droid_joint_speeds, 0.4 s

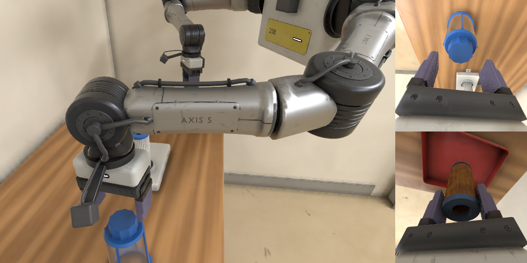R joints 79 52 -103 137 -110 81 -92, 332 -190 155, 0 0 -100, 0 -100 0, 53. L joints 76 37 -74 56 77 -90 74, 669 364 193, 0 0 -100, 83 -56 0, 73. Torso joints 388. Base. Camera 673 683 529, -34 -77 -54, -93 38 4

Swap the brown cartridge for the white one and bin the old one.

[0.00, 0.00, 0.00, 0.00, 0.00, 0.00, 0.00, 0.54, 0.00, 0.00, 0.00, -0.02, 0.00, 0.00, -0.03, 0.22, 0.000, 0.000, 0.000, 0.000]
